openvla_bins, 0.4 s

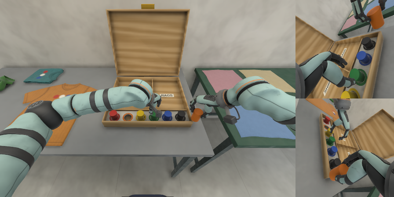R 211 60 467, 0 69 73, -65 -55 53, 30, tips 13 16 104, 17 58 105, 2 58 105. L 32 48 519, 1 68 74, -51 64 -58, 44, tips 13 -11 105, 18 -68 105, 4 -68 105. Base. Head 0 35. Camera 507, 0 -69 -72

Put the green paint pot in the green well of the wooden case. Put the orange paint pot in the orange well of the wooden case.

100 126 130 128 128 128 48 128 128 128 128 128 128 128 128 128 87 115 126 126 125 125 141 128 128 128 128 128 128 128 128 128 128 128 128 128 128
